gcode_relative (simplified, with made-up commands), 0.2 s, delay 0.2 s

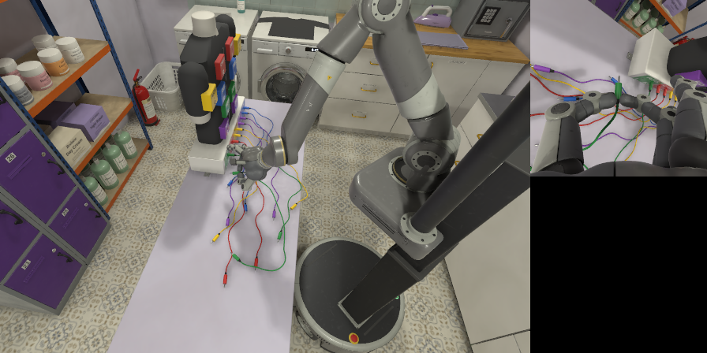R 468 373 142, 59 20 -78, 77 -44 47, 4, tips 0 -15 159, 30 94 177, 0 12 161, -30 103 174. Base. Camera -99 689 887, 51 -39 -76, -58 -82 3

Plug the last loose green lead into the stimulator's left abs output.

G91 G1 X35.7 Y-20.8 Z-28.2 A0.4 B-2.3 C-3.6 S0.0
M100 (middle) 0.0 0.0 1.0
